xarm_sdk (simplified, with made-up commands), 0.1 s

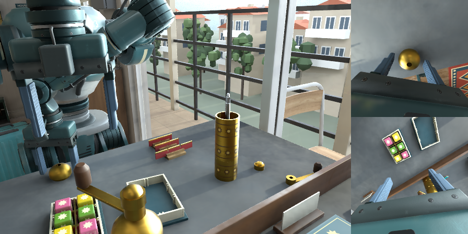R 502 -123 239, 1 0 -100, 45 89 0, 92. L 216 -114 25, 0 1 -100, -58 -81 -1, 73. Base. Camera 878 -215 382, -76 54 -36, 59 80 -4
right.set_servo_cartesian([502.0, -122.5, 239.4, 179.8, 0.5, 152.9])
right.set_gripper_position(711)
left.set_servo_cartesian([216.2, -114.1, 25.2, -179.7, 0.3, -35.8])
left.set_gripper_position(563)
base.move(0.0, 0.0, 0.0)

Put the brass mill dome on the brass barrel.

right.set_servo_cartesian([502.1, -122.4, 239.9, 179.8, 0.5, 152.9])
left.set_servo_cartesian([216.3, -114.0, 22.2, -179.9, 0.3, -35.8])
base.move(-0.2, 0.1, 0.0)
